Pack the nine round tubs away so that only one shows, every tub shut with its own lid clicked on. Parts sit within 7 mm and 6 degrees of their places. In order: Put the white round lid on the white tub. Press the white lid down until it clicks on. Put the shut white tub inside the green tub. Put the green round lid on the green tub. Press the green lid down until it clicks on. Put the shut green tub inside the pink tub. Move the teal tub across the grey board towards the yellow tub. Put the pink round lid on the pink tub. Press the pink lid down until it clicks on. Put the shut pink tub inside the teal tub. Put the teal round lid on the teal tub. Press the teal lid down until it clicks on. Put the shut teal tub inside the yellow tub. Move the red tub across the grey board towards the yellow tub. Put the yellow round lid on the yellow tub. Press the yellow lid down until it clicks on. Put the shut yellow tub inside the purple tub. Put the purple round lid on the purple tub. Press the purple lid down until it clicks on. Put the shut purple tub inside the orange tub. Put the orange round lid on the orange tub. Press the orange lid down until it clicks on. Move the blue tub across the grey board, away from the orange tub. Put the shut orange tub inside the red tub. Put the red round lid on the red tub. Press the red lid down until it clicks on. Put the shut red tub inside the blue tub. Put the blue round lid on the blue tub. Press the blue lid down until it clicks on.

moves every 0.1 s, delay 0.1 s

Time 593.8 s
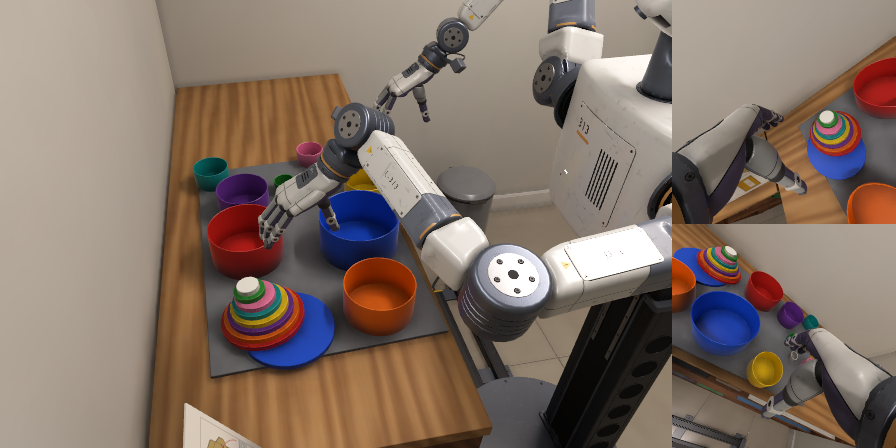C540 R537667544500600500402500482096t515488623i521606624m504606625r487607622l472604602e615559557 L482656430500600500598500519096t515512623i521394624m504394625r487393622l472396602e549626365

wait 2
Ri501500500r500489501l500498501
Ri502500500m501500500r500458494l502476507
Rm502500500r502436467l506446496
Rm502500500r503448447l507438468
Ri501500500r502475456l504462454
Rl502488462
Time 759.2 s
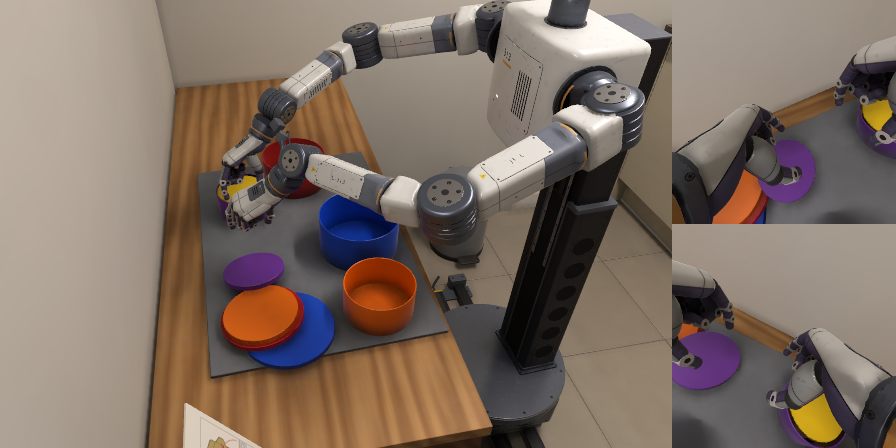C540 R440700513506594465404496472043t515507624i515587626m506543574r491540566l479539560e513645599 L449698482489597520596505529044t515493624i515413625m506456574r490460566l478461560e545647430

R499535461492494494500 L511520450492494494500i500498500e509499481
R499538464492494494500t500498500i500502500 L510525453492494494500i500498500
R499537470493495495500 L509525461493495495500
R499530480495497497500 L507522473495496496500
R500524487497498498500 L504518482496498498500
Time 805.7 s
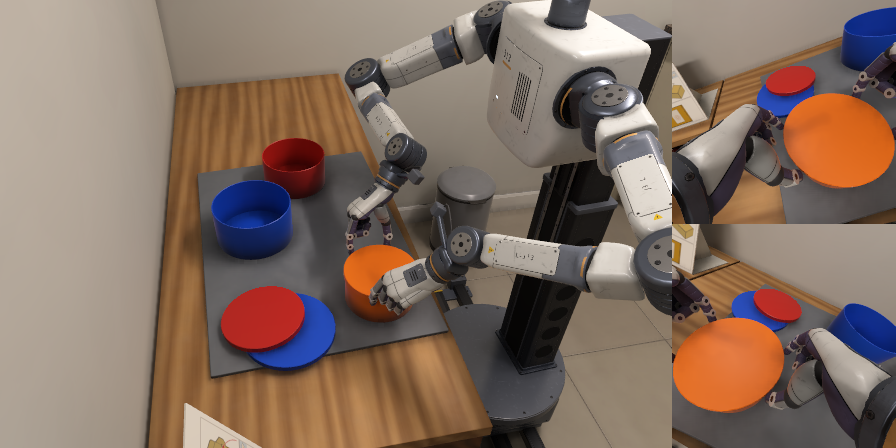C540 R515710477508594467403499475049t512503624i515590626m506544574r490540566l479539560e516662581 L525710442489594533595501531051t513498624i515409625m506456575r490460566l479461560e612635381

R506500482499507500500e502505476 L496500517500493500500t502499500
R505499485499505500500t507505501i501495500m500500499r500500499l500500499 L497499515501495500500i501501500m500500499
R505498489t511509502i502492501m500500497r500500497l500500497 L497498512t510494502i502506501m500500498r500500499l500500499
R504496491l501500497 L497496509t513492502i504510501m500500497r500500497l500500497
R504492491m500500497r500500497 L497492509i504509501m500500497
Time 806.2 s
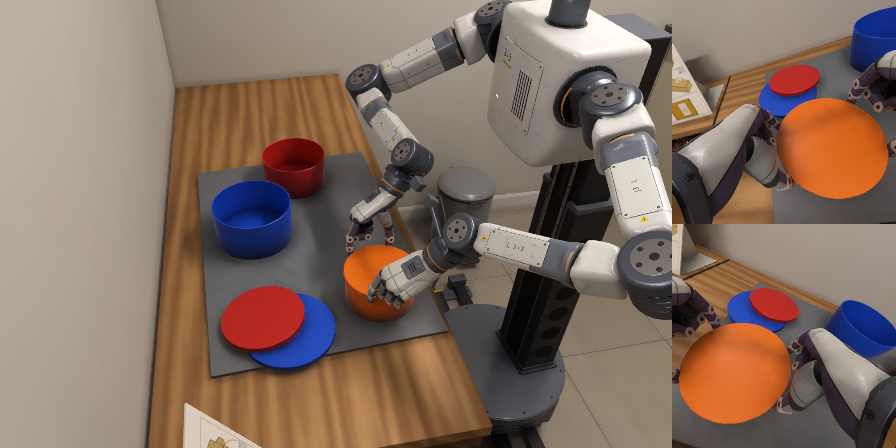C540 R515709475505594467402499482050t500503623i512592625m506544572r490540564l479539558e517662576 L524709444487594531592500539051t501498622i512408625m506456573r490460565l479461559e608636382

R503487493m500500497r500500497l501501497 L497487511m500500497r500500497l501500497
R502482497 L497482515t514494502m500500497r500500497l501500497
R500479504m500500497r500500497 L495480521t514497502i503507501m500500497r500500497
R497478509m500500497r500500497l500500498 L492479526t514498502i503506501m500500497r500499498l500499499e478498504
R495482511 L490483529t514499502i503505501
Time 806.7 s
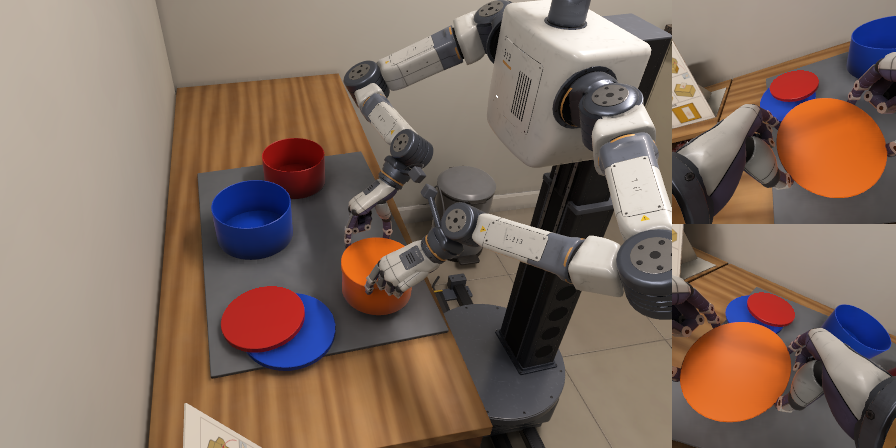C540 R513703478505594467402499482049t500504623i512593625m506544567r490540560l479540554e515659579 L523703447487594531592500539051t500497622i512407624m506456568r491460560l479461554e606635382

R496487510m500500497r500501498l500500498 L490487527t515500502i504504501m500500501r499499501
R499492504498499499500 L493492521m500500502l500500502
Lm500500503r500500502
Rm500501498r499501499l500501499 Lr500500502
L500498509l500500501
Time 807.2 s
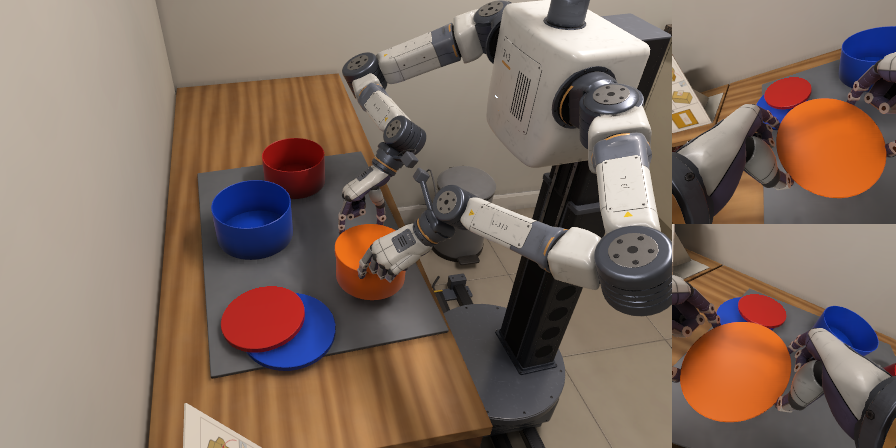C540 R511700482505594467402499482049t500504623i511593625m506544564r490541558l479540552e515658584 L520700452487594531592500539051t500497622i511406624m506456570r490459562l479460556e601635383

hold
R504497493r500501499 L499498510
R503494497e498495499 L497495514
R501489502498500500500 L494490519
R497485511 L490485527502503501500
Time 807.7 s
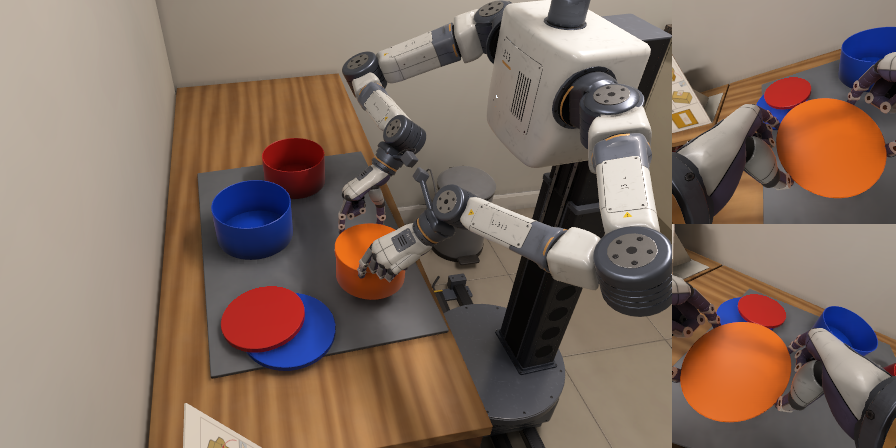C540 R510699484505594467401499483049t500504623i511593625m506545563r490542557l479541552e514656586 L519699453487594531592500539051t500497622i511406624m506456571r490459563l478460557e599635384

R494482518498501499500 L486483534502504501500
R491482524498501499500 L483482540501504500500
R490482527498502499500e502486529 L482482543501504500500
R489483529498502500500 L481483545502504500500
R489483528498502500500 L482484544502504501500e457499521
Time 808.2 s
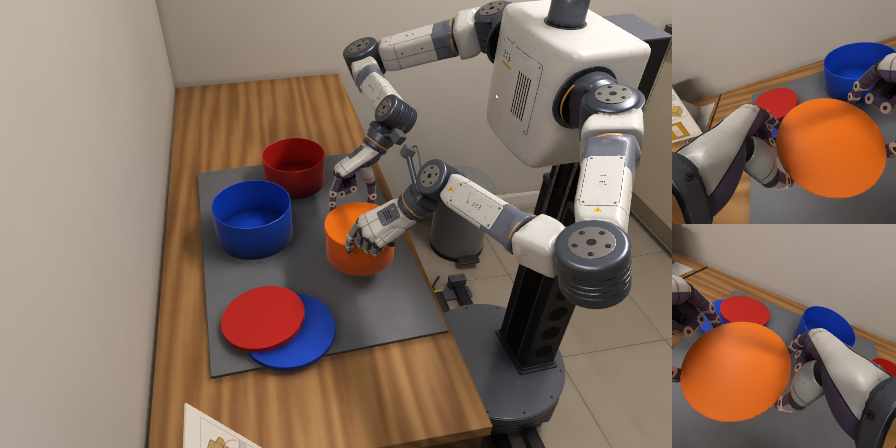C540 R504692498504594467401499487049t500505623i511593625m506545563r490542557l479541552e516651600 L512692467488594531594500535051t500497622i511406624m506456571r490459563l478460557e584636389

R489483528499502500500 L482484545502504501500e457497523
R489483528 L482483544502504501500
R489483529498501499500 L482483545502504500500
R489483529498502499500 L482483545502505500500
R489483528e513484529 L482484545
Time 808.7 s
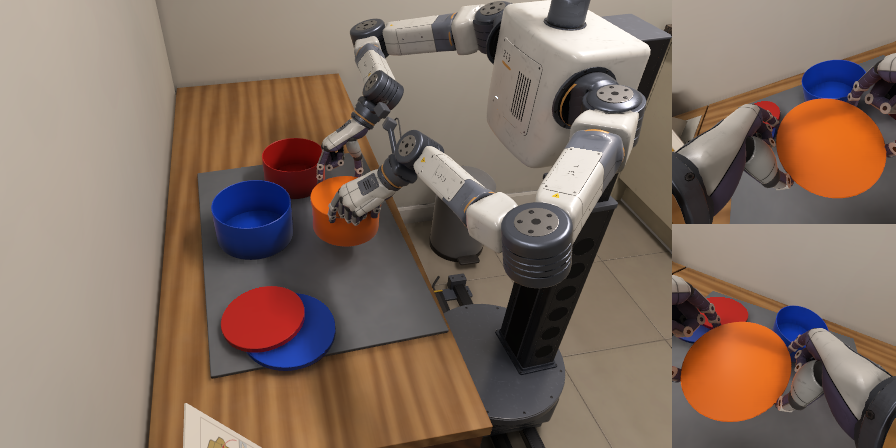C540 R497686515503594467400500492049t499505623i511593625m506545563r490542557l479541552e521645616 L503686483490594532595499531051t500497622i511406624m506456571r490459563l478460557e567635399

R489483528499502500500e513483527 L482484544502504501500
R489484528499502500500e515484527 L482484544502504501500
R489485528498502500500 L482484545501505500500
R488485529498502500500 L482485545501504500500e470493534
R488488529 L482488546502504500500e472493535
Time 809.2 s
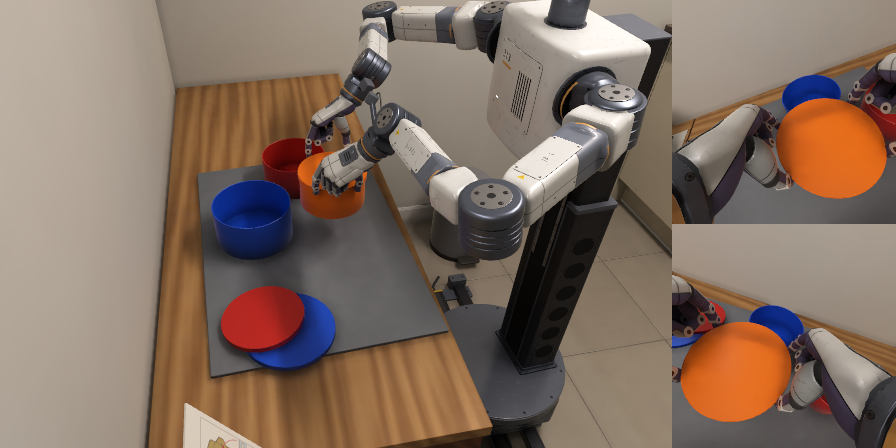C540 R490679531501594467400500497049t499505623i511593625m506545563r490542557l479541552e529637631 L494680500492594533597499526051t500498622i511406624m506456571r490459563l478460557e553633412

R488490529499501500500 L482491546502504501500
R487493529499502500500 L482493546502504501500
R487495530499502500500 L482495546502504501500
R487497530498502500500 L482496547502504500500
R487498530498502500500 L483498547502505500500e482500539
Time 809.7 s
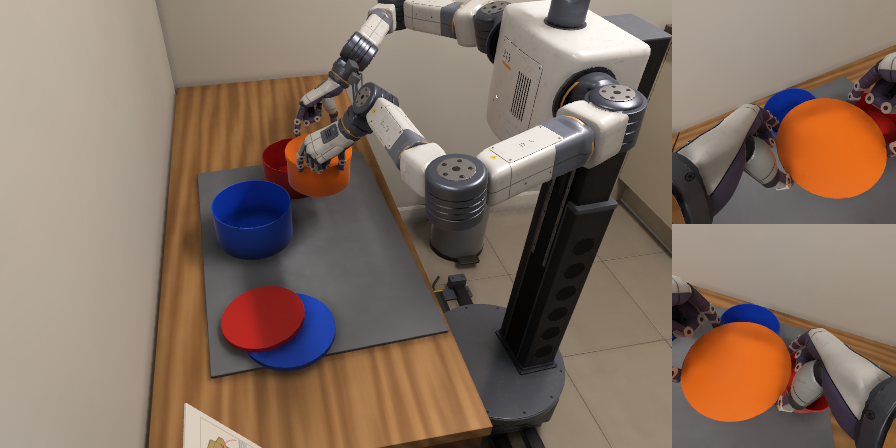C540 R482677549500595468400500502049t500505623i511593625m506545563r490542557l479541552e540633641 L485678517494594533598499521051t500498622i512406624m506456571r490459563l478460557e543632428

R487499529498502500500 L483498546e483498541
R487500529499502500500 L483499546502504501500e485498541
R487500529499502500500 L483499546502504501500
R487500529499502500500 L483500547502505500500
R487500529498502500500 L483500546502504500500
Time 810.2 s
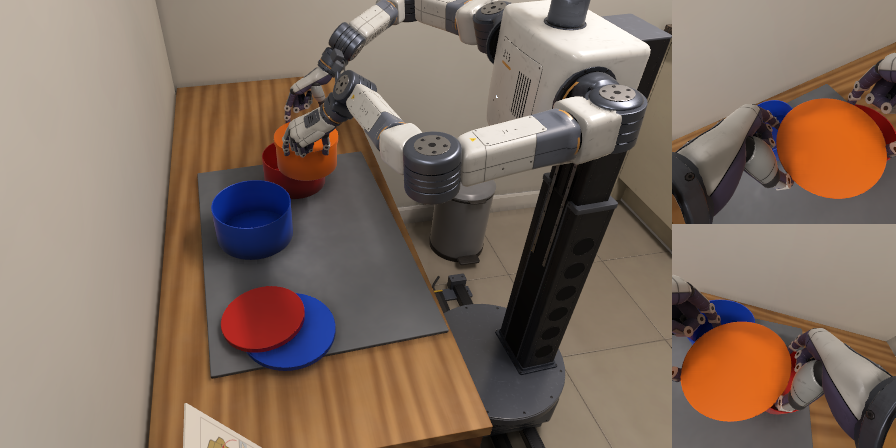C540 R475678566499595468400501507049t500505623i511593625m506545563r490542557l479541552e549630648 L476678534496594534599498516051t500498622i512407624m506456571r490459563l478460557e536632445

R487500529498502500500 L484500546502504500500
R487501528 L484500546502504501500
R487503525499501500500 L486502543e497500542
R489504521499501500500 L488504538502503501500
R492505514499501501500 L492505532
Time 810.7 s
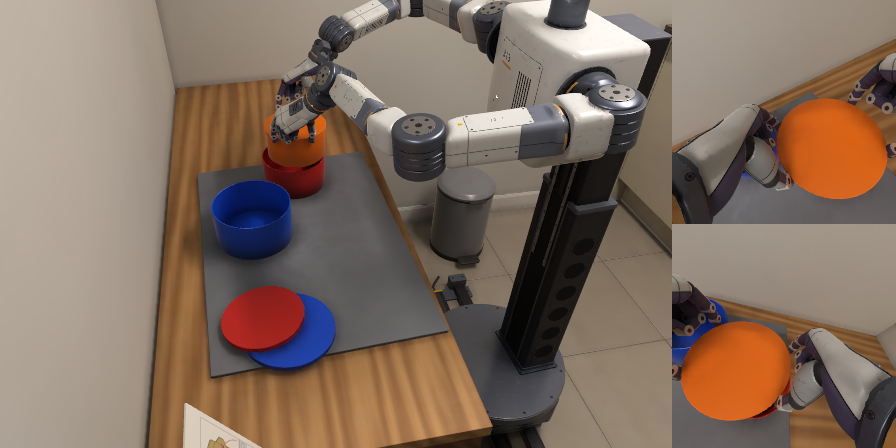C540 R468680582498595468401502511049t500505623i511594625m506545563r490542557l479541552e555628651 L468680550498594535599498511051t500498622i512407625m506456571r490459563l478460557e534633463

R495506507498501501500 L495506525502502500500
R498504500 L499503518
L501500513
hold
R501498490
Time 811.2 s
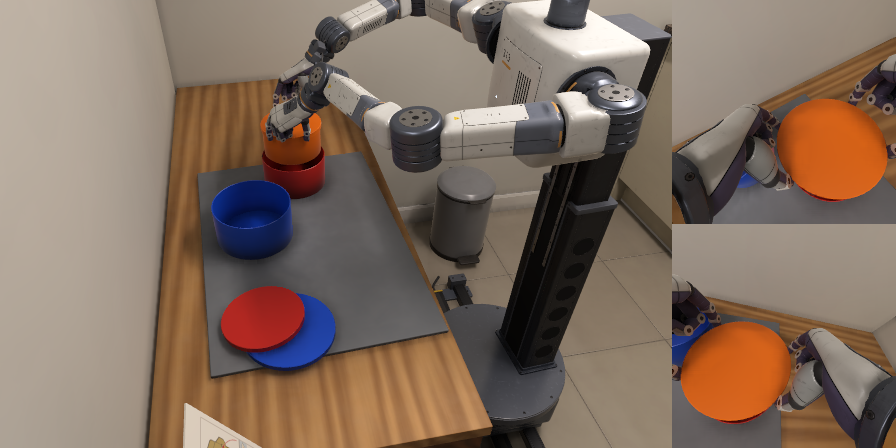C540 R466682587497595468401501512049t501505623i511594625m506545563r490542557l479541552e557628652 L465683555499594535599498510051t500498622i512407625m506456571r490459563l478460557e534634469

hold
R501500491 L504499509
R501505490 L503504509501501500500
R501512490 L503511508
R501520490 L503520508
R501525490 L504526509
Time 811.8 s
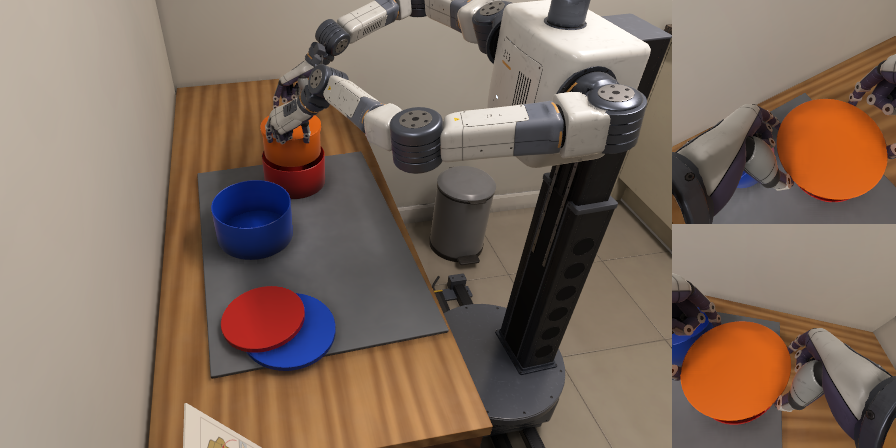C540 R466686587497595468401501512049t501505623i511593625m506545563r490542557l479541552e556629652 L465686554499594534599498510051t500498622i512407625m506456571r490459563l478460557e535637469

R501529490498499500500 L504529509
R501529491498498500500 L503528509502502500500m500500501e503513508
R501527492498495500500e493504496 L503526508502505500500e503513506
R501522493498493500500 L503522507502507501500e504516503
R500516493498492501500 L503516506502508501500e505518500
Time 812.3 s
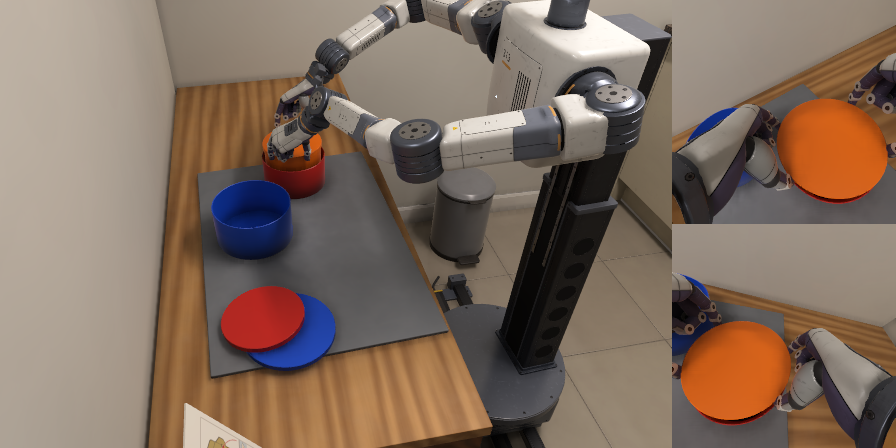C540 R466700587499595468400502510049t503505623i511594625m506545563r490542557l479541552e554631651 L465700554500594534600498507052t502498623i512407625m506456571r490459563l478460557e536644470

R500510497499490501500 L502510502502509501500t512498502i503504501e504515496
R498505510499486500500 L499504490501513500500
R496500524499483500500 L497500479501517500500
R495498524499487501500r500501500l500501500 L496499478501514500500t505495501i503505501m500500499
R497498515t502494499i501505499m500499506r500499505l501499504 Lt502500500i501499500m500500503r500501503l500501503
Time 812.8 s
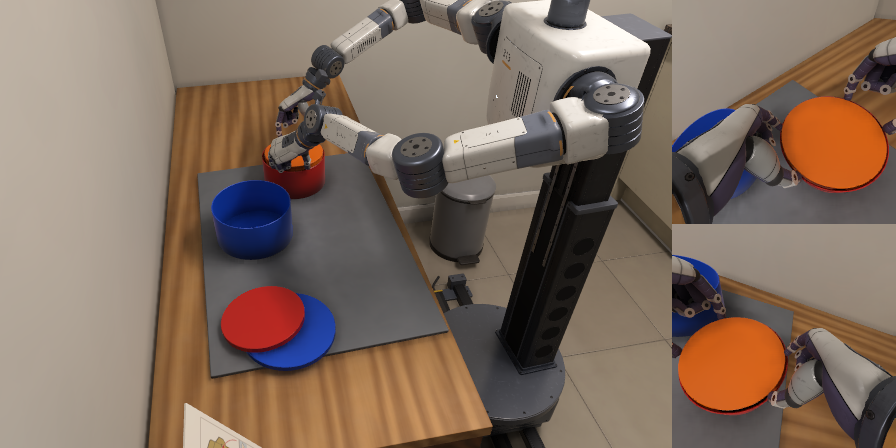C540 R465704593505594467401502490040t514510625i515585626m506545563r490542557l479541551e555631651 L465704549506594535599498488049t514497625i515411625m506456571r490459563l478460557e537648463

Rm500499511r500498510l501498508 L499500497r500500502
Lt500502500r500500502l500500502
Rt500497500m500500506 Lr500500501
Rr500500501
R500498499 L500498499
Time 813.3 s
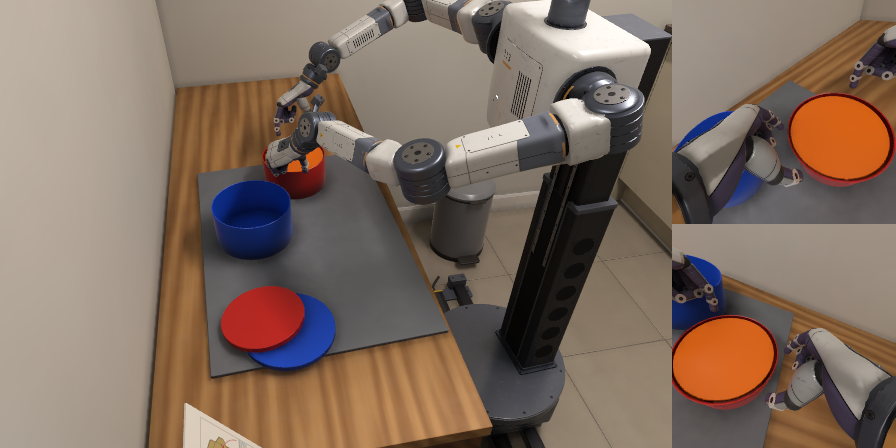C540 R465703595505594467401501487050t515502624i515591625m506544574r490540566l479539559e555631651 L464703547507593535599498485050t515498625i515409625m506456574r490460566l478461559e537648462

R500491496 L500491496
R499482491 L499482491
R497479476 L498479476499499500500
R496483460500500499500i500501500 L498482460499498499500i500499500
R495490446 L497489446499497499500e505492455
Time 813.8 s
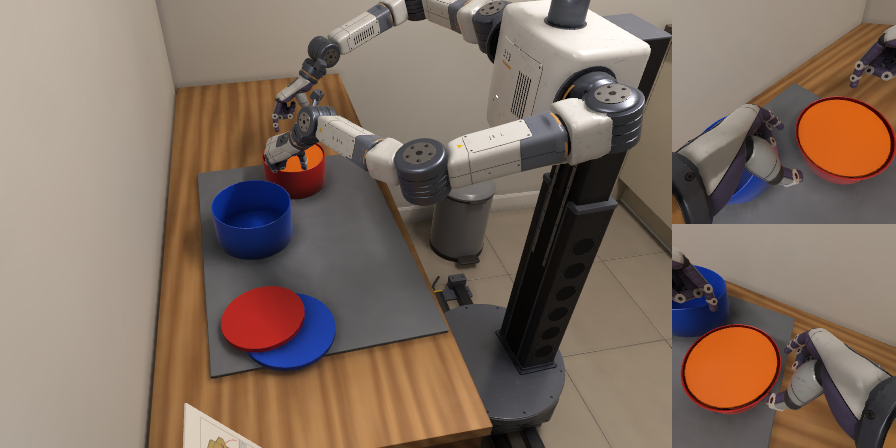C540 R464697587506594467401501488050t515502624i515591625m506543574r490540566l479539559e553631650 L464697540507594534599498486050t515498625i515409625m506456574r490460566l478461559e537645454

R494496440500501499500t500499500 L496495440499497499500t500501500e508493453
R493499439499501499500 L495498438499497499500e510494455
R494500439499501499500i500501500 L497499438499497498500i500499500
R494499439 L497498439498497499500
R494499438500500499500 L497498438498496499500
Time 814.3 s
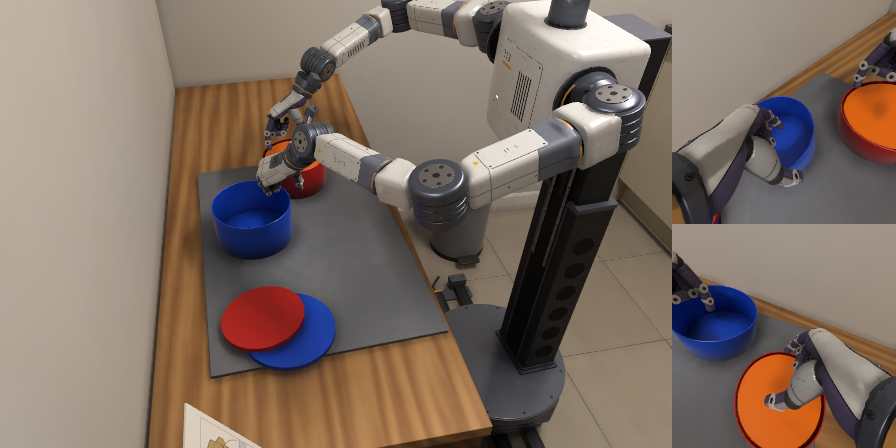C540 R462696558507594466401503489051t515502624i515592625m506543574r490540566l479539559e538637639 L462695511507594533600496491052t515499625i515408625m506456574r490460566l478461559e542643433

R494500438500501499500e465510464 L496499439499496499500
R494500439t500499500 L496499438499497499500t500501500
R494500439499501499500 L496499438498497499500e517494469
R494499439i500501500 L497498438498497499500i500499500e518492470
R494500439499500499500 L497498439499496499500e516493474
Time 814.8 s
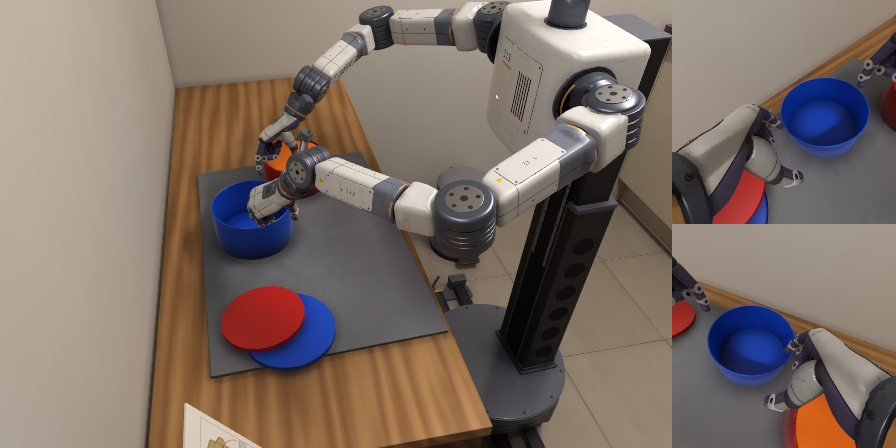C540 R459695529508593465401505490052t515501624i515592625m506543574r490540566l479539559e523642620 L461694481506595531600495497053t515499625i515408625m506456574r490460566l478461559e551641418

R494500439500500499500 L496498438499497499500
R494500439500501499500 L496498439499497499500
R494499438t500499500i500501500 L496499438498497499500t500501500i500499500
R494501439e483503445 L496501439498496499500
R494504439499501499500e486502442 L496503439498496499500
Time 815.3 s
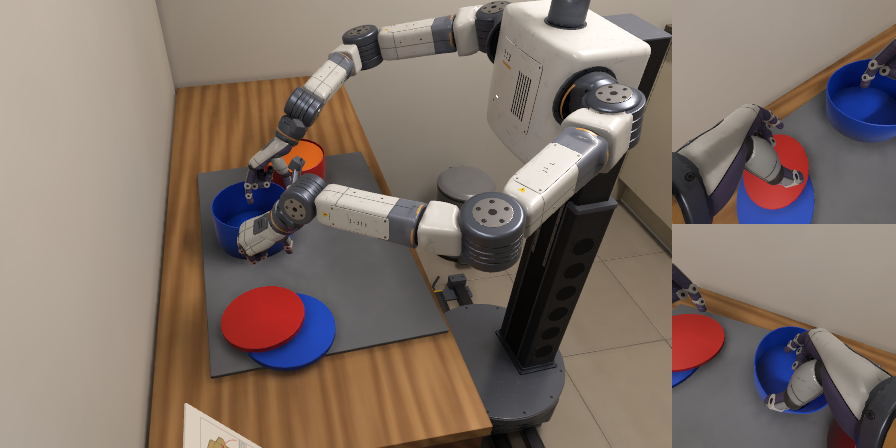C540 R457695500510593465401507490053t515500624i515594625m506543574r490540566l479539559e512645595 L459694452506595529600493503054t515500625i515406625m506456574r490460566l478461559e558640408

R494513441e491505442 L497511441499497499500
R494521444 L497519443499497499500
R495530449 L497529447499497499500
R496535454500500499500 L497534454
R497537464 L498536464499498500500e496514508
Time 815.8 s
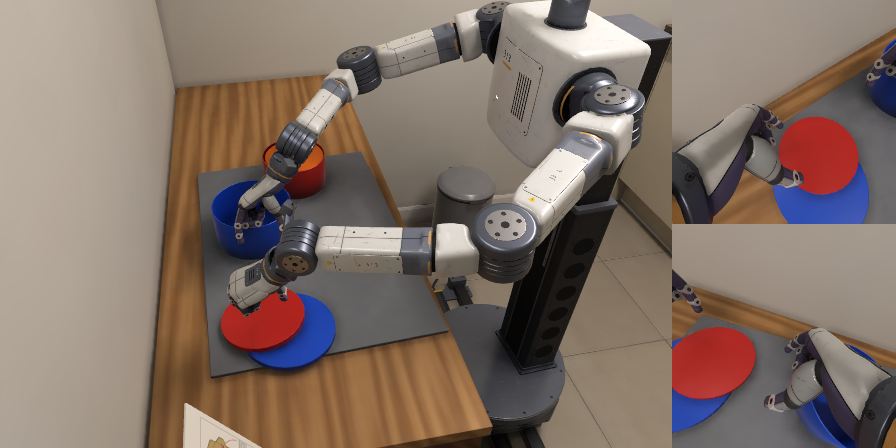C540 R454706474511593465401508491054t515500624i515594625m506544574r490540566l479539559e511650568 L458703426506596528599491507054t515500625i515406625m506456574r490460566l478461559e561644407

R497535473 L498535473498498500500e495512510
R498529484499501501500 L499528483
R499522490 L500521491
R499513496 L500511495
R500505498500500500500 L499504498
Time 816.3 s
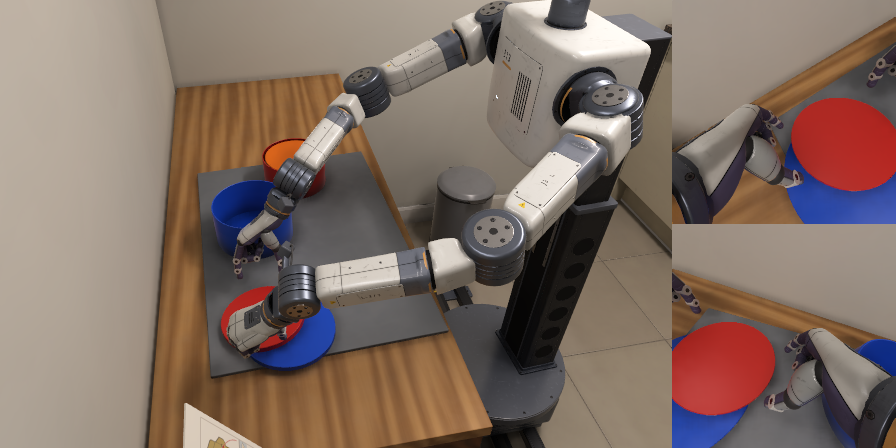C540 R454718466511593464401509491054t515500624i515594625m506544574r490540566l479539559e516655555 L458716417506596527599491509054t515500625i515406625m506456574r490460566l478461559e559649410

L500501500
hold
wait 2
R499500501
hold
R499499501
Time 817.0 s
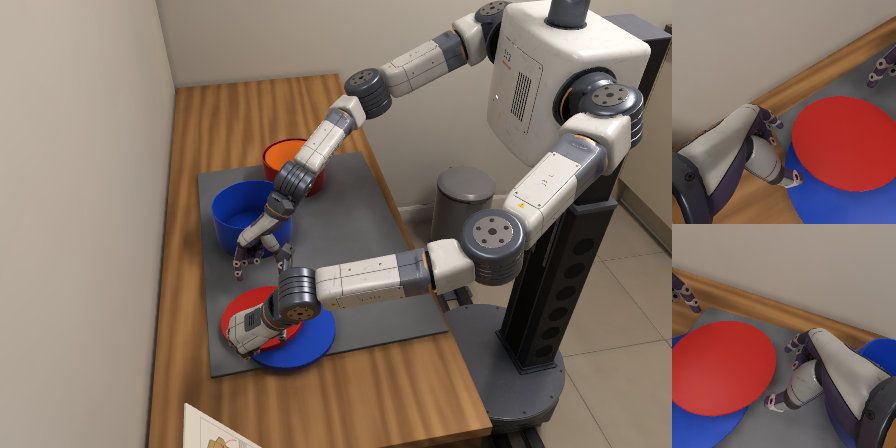C540 R454718466511593464401509491054t515500624i515594625m506544574r490540566l479539559e516655555 L458716417506596527599491509054t515500625i515406625m506456574r490460566l478461559e559649411

hold
hold
hold
R501508499i500499500 L500507500t500497500i500503500
R502516498t500505501i500494501m500500499r500500499l500500499 L500514500i500504500m500500499r500500499l501500499
R503520497t500502500i500498500m499500500r499500500l499500500 L501519501i500502500m500501500r500500501l501500500
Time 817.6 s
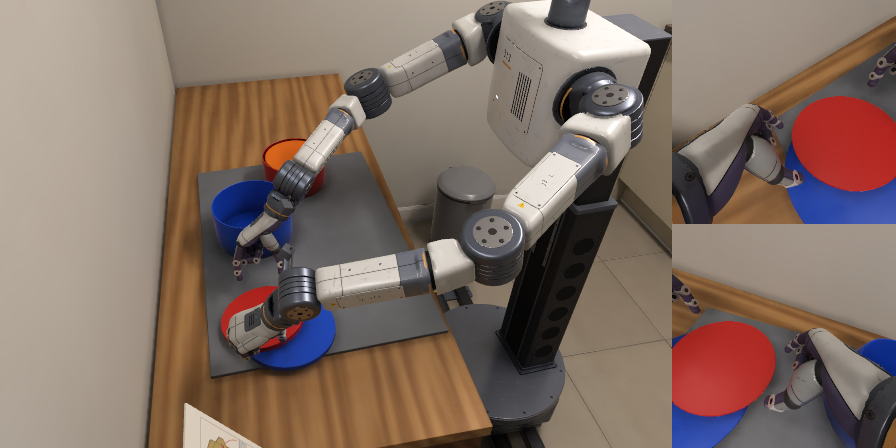C540 R454720466511593464401509491053t515500624i515593625m506544574r490540566l479539559e516656554 L458717417506596527599492509052t515499625i515408625m506456574r490460566l478461559e559650412

R502517497t500504500i500496500m500500499r500500499l500500499 L501516501t500497500i500504500m500500499r500500499
R502512496t500504500i500496500m500500497r500500497l500500498 L501512502t500500499i500499500m500500501r500500501
R502509496t500501500i500499500m501500500r501500500l501500500 L501509504t500501500i500499500
R502505493t500498500i500503500m500500501r500500501l500500501 L500505507
R501502490 L500503509
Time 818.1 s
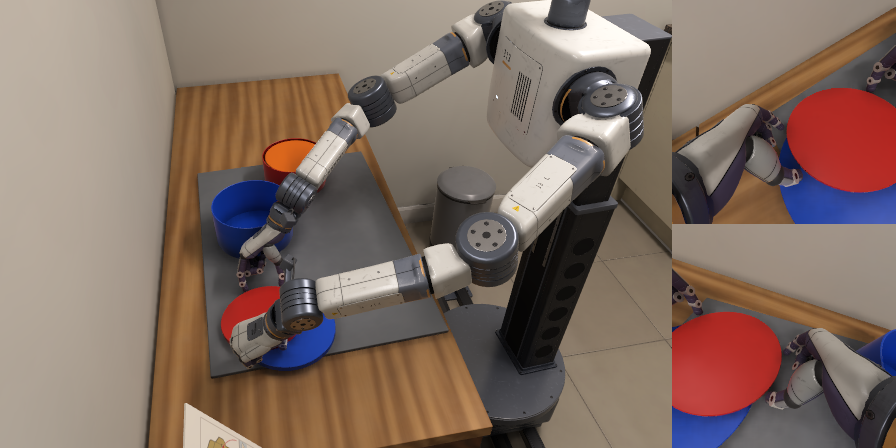C540 R455726464511593464401509491046t515505625i515588626m506543573r490540565l479539558e519659551 L458724418506596527599491509050t515498624i515409625m506456575r490460566l479461559e558653414

R501500489l500500501 L499501510
R501499489 L499501510
R501498491i500499500 L499499509t502498500i501504500m500500499r500500499
R501496493t504505501i502495501m500500499r500500499l500500499 L499498507t503495501i501507501m500500497r500500497l500500498
R502494494m500500497r500500497l501500497 L499496506
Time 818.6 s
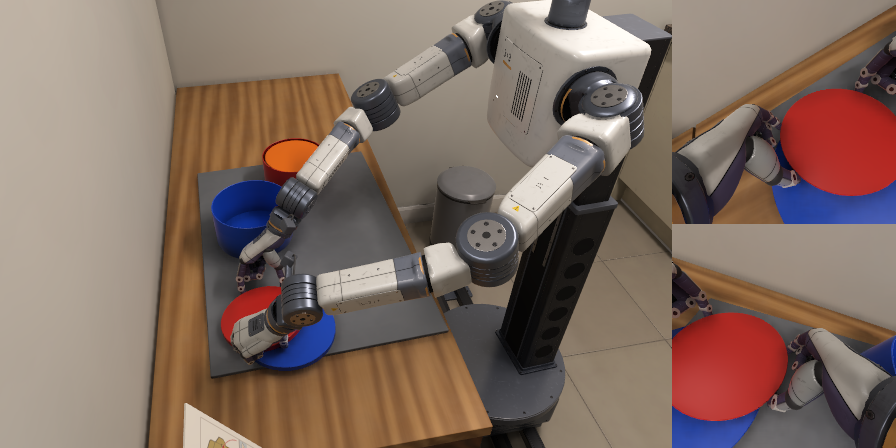C540 R454726461511593465401509492051t510501624i513591625m506544574r490540566l479539559e520658547 L458724421506596526599491510051t510498624i513408625m506456574r490460566l479461559e559653413

R502492494e497493500 L499494506i503505501m500500497r500500497l500500497
R502488494m500500497r500500497 L499489507i503505501m500500497r500500497
R502485494i502495500m500500497r500500497l500500498 L499487506m500500497r500500497l500500498
R503484495 L499486506
R503486495m500500497r500501498l500501498 L500488506i503506501m500500497r500499498l500499498
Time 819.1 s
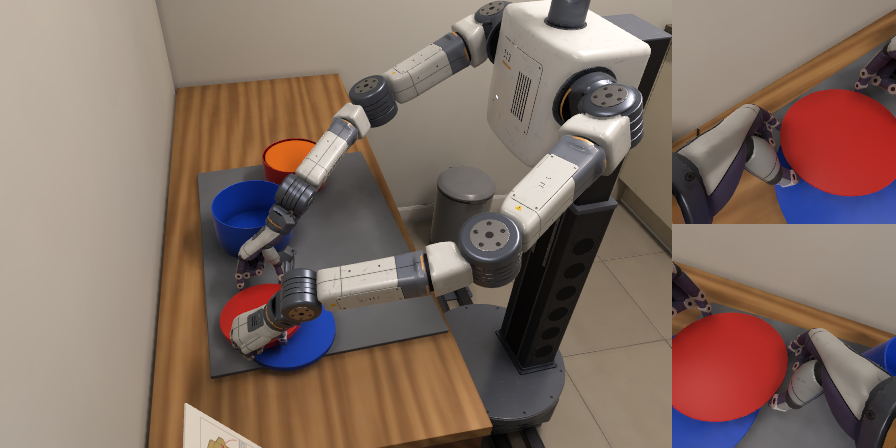C540 R454723461511593465401509492050t510502624i513590625m506544569r490540562l479539556e518655549 L458720421505596526599492510050t510497625i512409625m506456569r490460561l479461556e559651411

R502490495
R502494494
Rr500501499l500501499 L499499506
hold
hold
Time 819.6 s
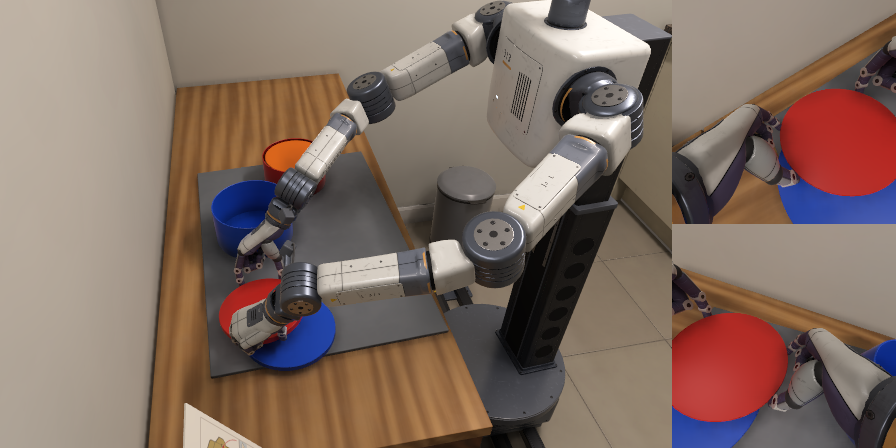C540 R454720461511593465401509492050t510502624i513590625m506544567r490541560l479541554e517655549 L458717421506596526599492510050t510497625i512409625m506456567r490459560l478460554e560650410

R503491499 L500493511
R503484504 L500486516e501491495
R504475511499500501500 L501477523e502486492
R505471516 L502473528501501501500e502485491
R506468522499500501500 L502470533502502501500
